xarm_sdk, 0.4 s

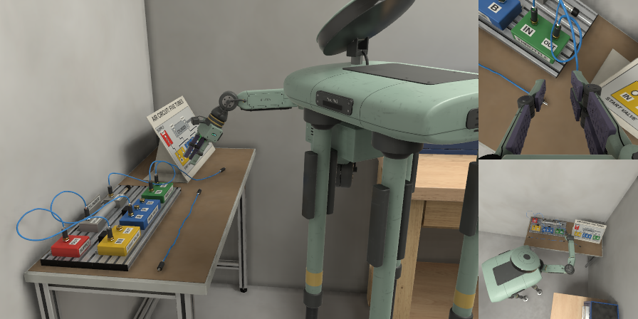R 728 253 941, 16 55 -82, 98 -3 17, 36. Base. Camera -723 735 1462, 86 -40 -33, -43 -90 -2
arm.set_servo_cartesian([728.1, 253.5, 940.9, 168.0, -33.1, 95.1])
arm.set_gripper_position(253)
base.move(0.0, 0.0, 0.0)

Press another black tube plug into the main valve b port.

arm.set_servo_cartesian([763.6, 204.8, 944.1, 169.5, -16.9, 101.2])
